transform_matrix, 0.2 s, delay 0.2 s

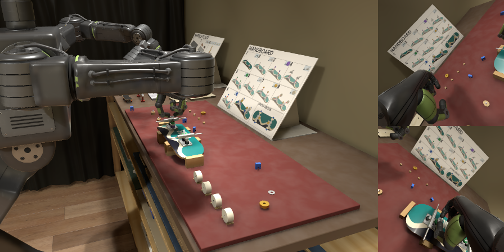R 402 58 86, 0 0 -100, 100 2 0, 4, tips 19 33 106, 18 59 108, 6 45 64, -10 43 57, -22 41 52. L 470 305 131, 0 0 -100, -94 33 0, 16, tips 17 -25 106, 17 -69 108, 6 -43 74, -10 -40 66, -21 -39 60. Base. Camera 136 -851 425, 31 88 -36, 94 -34 -1
right matrix: -0.018 1.000 -0.003 0.402 1.000 0.018 0.003 0.058 0.003 -0.003 -1.000 0.086; gripper: 0.004; thumb: 0.019 0.033 0.106; index: 0.018 0.059 0.108; middle: 0.006 0.045 0.064; ring: -0.010 0.043 0.057; little: -0.022 0.041 0.052
left matrix: -0.331 -0.944 0.002 0.470 -0.944 0.331 -0.004 0.305 0.003 -0.004 -1.000 0.131; gripper: 0.016; thumb: 0.017 -0.025 0.106; index: 0.017 -0.069 0.108; middle: 0.006 -0.043 0.074; ring: -0.010 -0.040 0.066; little: -0.021 -0.039 0.060
base: 0.000 0.000 0.000

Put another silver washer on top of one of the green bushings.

right matrix: -0.019 1.000 -0.003 0.403 1.000 0.019 0.002 0.057 0.002 -0.003 -1.000 0.080; gripper: 0.000; thumb: 0.019 0.036 0.104; index: 0.019 0.055 0.106; little: -0.021 0.041 0.052
left matrix: -0.331 -0.944 0.002 0.470 -0.944 0.331 -0.004 0.304 0.003 -0.003 -1.000 0.131; index: 0.016 -0.069 0.108
